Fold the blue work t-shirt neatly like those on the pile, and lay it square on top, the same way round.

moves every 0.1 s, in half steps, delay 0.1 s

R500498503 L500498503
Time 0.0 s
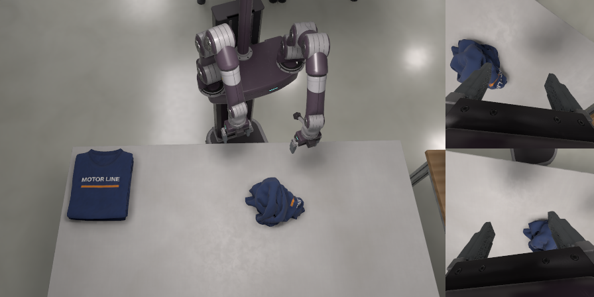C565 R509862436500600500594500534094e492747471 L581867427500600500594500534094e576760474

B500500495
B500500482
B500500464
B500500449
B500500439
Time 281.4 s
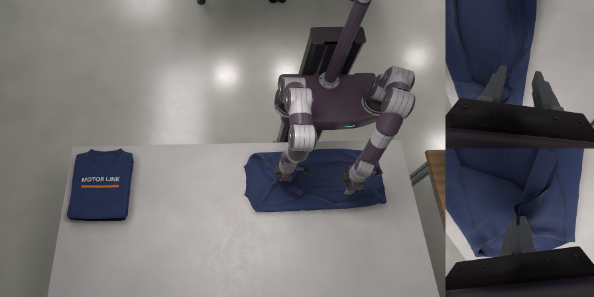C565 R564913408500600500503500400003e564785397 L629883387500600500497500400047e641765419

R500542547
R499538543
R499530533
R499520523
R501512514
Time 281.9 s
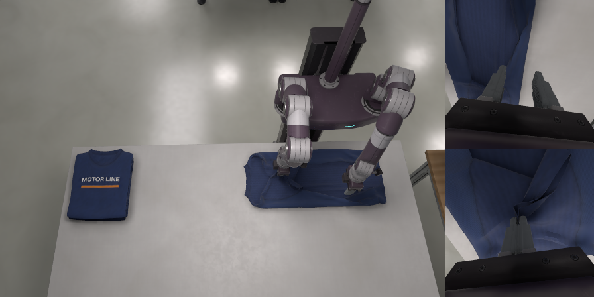C565 R564923418500600500503500400003e562802392 L629883387500600500497500400047e641765419

hold
hold
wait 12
R501500504
hold
R500502507
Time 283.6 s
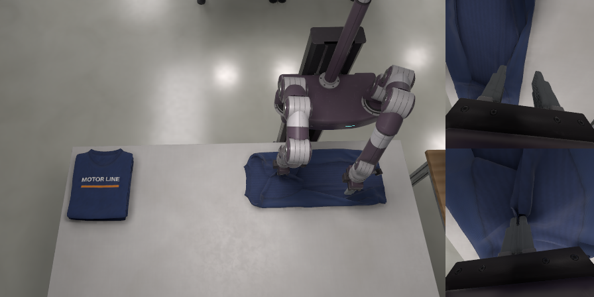C565 R564924419500600500503500400003e562803392 L629883387500600500497500400047e641765419

R500502510497500500500
R501504514496500501500
R500504517496500501500
R499504518496500501500
R499504516
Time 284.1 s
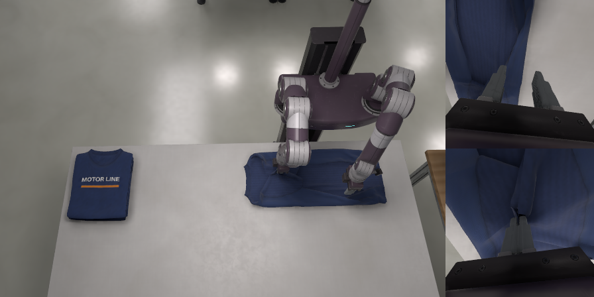C565 R564925422500600498503498400003e562807393 L629883387500600500497500400047e641765419

R498506514497502500500
R499504513497502500500
R500502510
R502500506498500501500
hold
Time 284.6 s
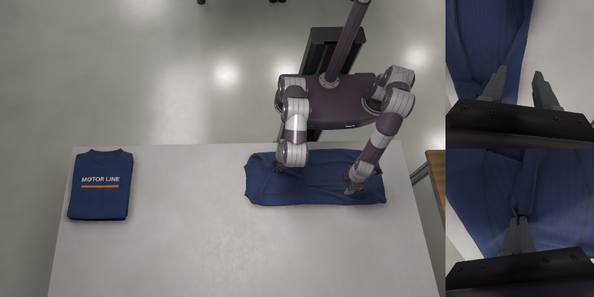C565 R564927425500600495502495400003e561810393 L629883387500600500497500400047e641765419

hold
hold
R500498503500500500510
R500498503500500500509
hold
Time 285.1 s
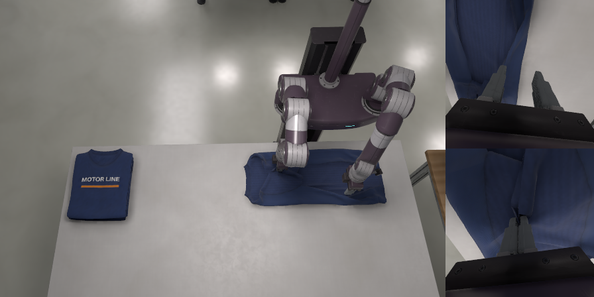C565 R564927425500600495503495400013e562810393 L629883387500600500497500400047e641765419

R500500500
hold
hold
R501498502500500500512
hold
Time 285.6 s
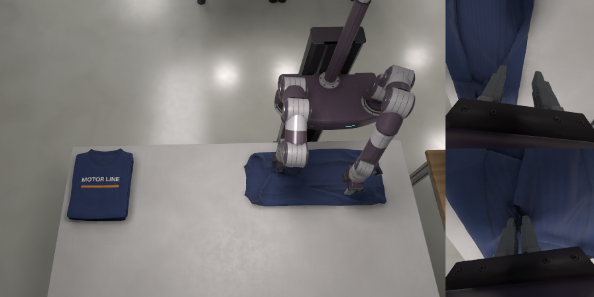C565 R564927425500600495503495400012e561810393 L629883387500600500497500400047e641765419

hold
hold
R501498502500500500506
hold
hold
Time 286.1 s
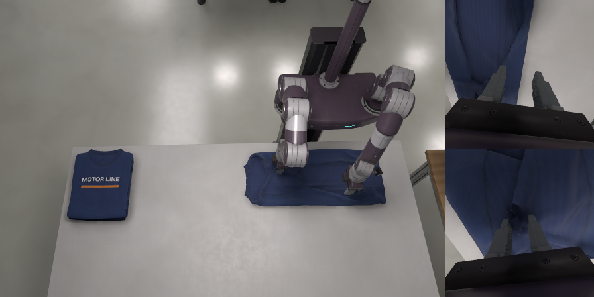C565 R564927425500600495503495400030e561810393 L629883387500600500497500400047e641765419

hold
R500498503
R500492503
R501480502500500500503
R501466502503500500500
R501454502506500501506
R502440496506500501500
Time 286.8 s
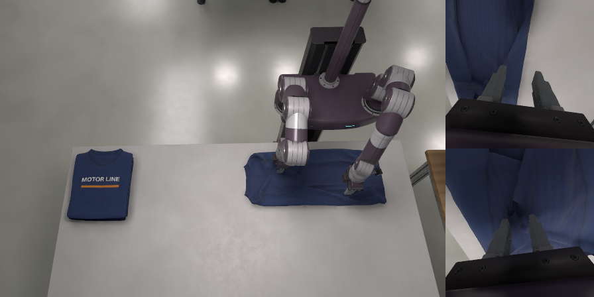C565 R564923425500600496503496400033e561806393 L629883387500600500497500400047e641765419

R501430492504498499503
R501428487
R500430480e503402548 Le499500498
R501432472e507402557
R503434463503500500504e507410557
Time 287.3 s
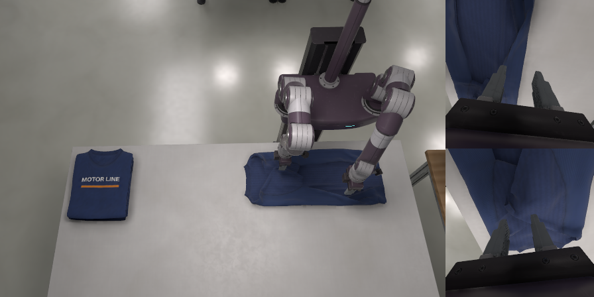C565 R564904421500600499503499400039e562778403 L629883388500600500497500400047e641765419

R502436456
R503438450
R503440443500500500500
R503444440500500500504
R502454446
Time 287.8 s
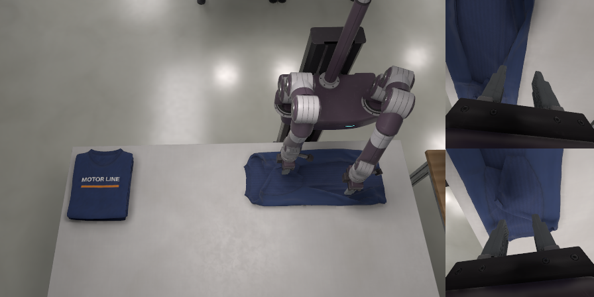C565 R564887408500600500503500400047e564760415 L629883387500600500497500400047e641765419

R502466456e503480528 Le499500498
R502476469
R503486483
R502492493
R502498499
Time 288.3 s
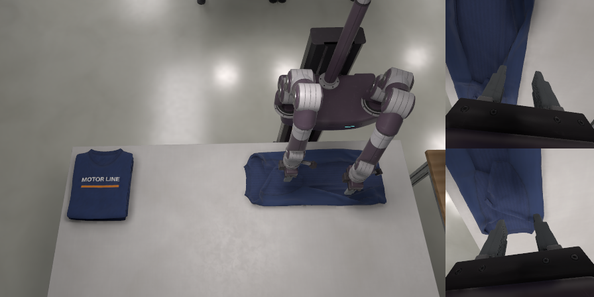C565 R565881400500600500503500400047e565757419 L629883387500600500497500400047e641765419

hold
hold
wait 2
B495501498
B485505493
B471509487
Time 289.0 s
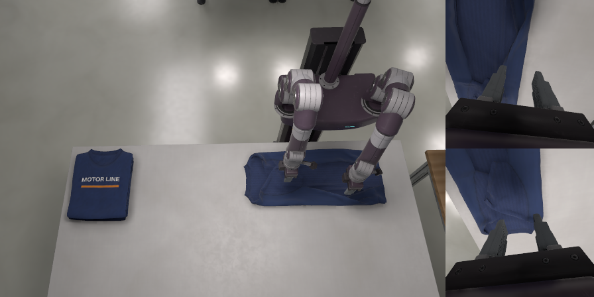C565 R565881400500600500503500400047e565757422 L628883388500600500497500400047e641764421

B458513481
B449517477
B444519475
B442519474
B444518474
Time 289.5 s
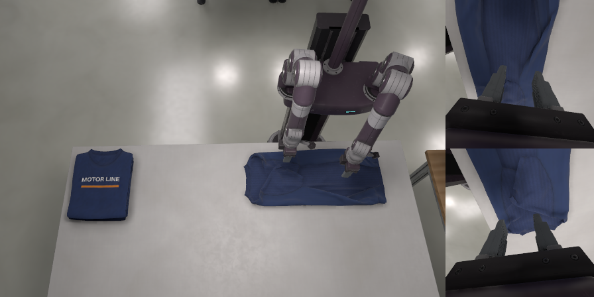C565 R566880430500600500495500400047e568757453 L629883413500600499489499401047e644764446

B450517477
B459513482
B471509487
B485505493
B493506493
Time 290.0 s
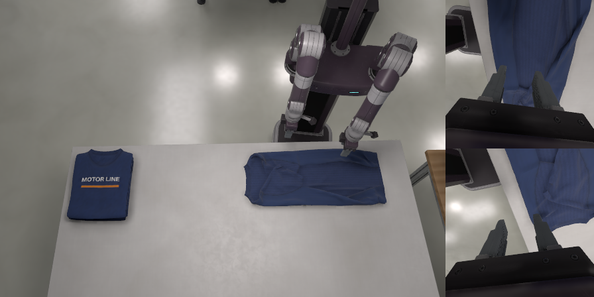C565 R570880455500600500488500401047e572757474 L631882434500600499482499402047e647765463

B492516485
B486530473
B480542463
B475549456
B474550455
